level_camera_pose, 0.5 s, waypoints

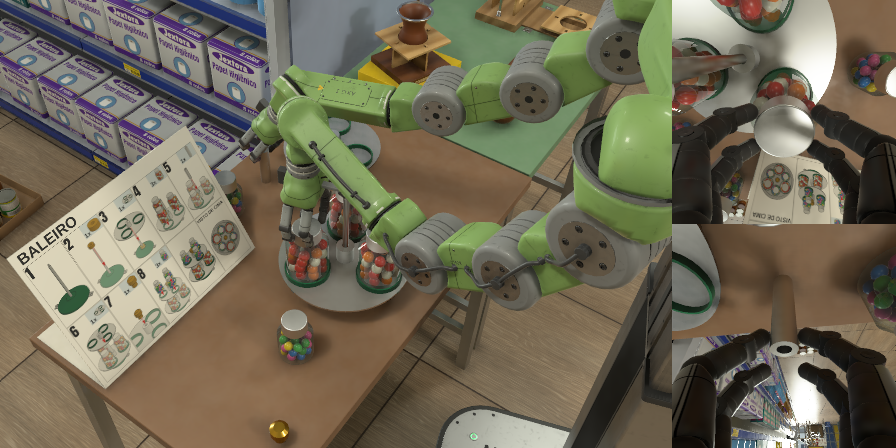R -169 1100 1259, -37 87 33, -66 0 -75, 24, tips 18 -19 147, 18 20 147, -18 21 147, -18 -20 147. L -53 1021 940, 0 100 0, -36 0 -93, 46, tips 19 31 147, 18 -31 147, -18 -30 147, -18 30 147. Base. Camera 1197, 0 73 68, 100 0 0
R458775565463587533434500425024t500500500i500500500m500500500r500500500 L487755485500600500464500407046t500500500i500500500m500500500r500500500 B500500500

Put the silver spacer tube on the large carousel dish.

R458775565463587533434500425003t500512497i500483495m500483495r500517495 L485746472499600500498500400066t499511500i500490500m500489500r500510500
